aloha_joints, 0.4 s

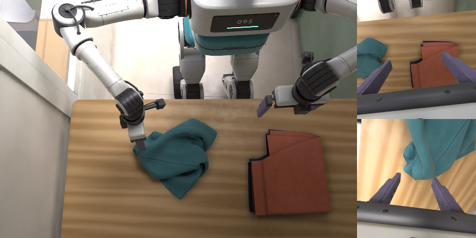R joints 134 67 -130 111 -81 78 -59, 449 -357 124, 17 -1 -99, 98 12 17, 79. L joints 128 24 -100 87 -56 98 -117, 432 91 282, 0 0 -100, 0 100 0, 128. Torso joints 267. Base. Camera 673 -240 1193, -25 2 -97, 6 100 0
[2.238, 0.412, -1.747, 1.523, -0.970, 1.704, -2.043, 1.00, 2.338, 1.176, -2.271, 1.934, -1.417, 1.369, -1.027, 0.62, 0.267, 0.000, 0.000, 0.000]

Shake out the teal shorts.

[2.240, 0.411, -1.746, 1.519, -0.968, 1.707, -2.045, 1.00, 2.083, 1.184, -2.157, 1.913, -1.542, 1.280, -1.002, 0.42, 0.265, 0.000, 0.000, 0.000]
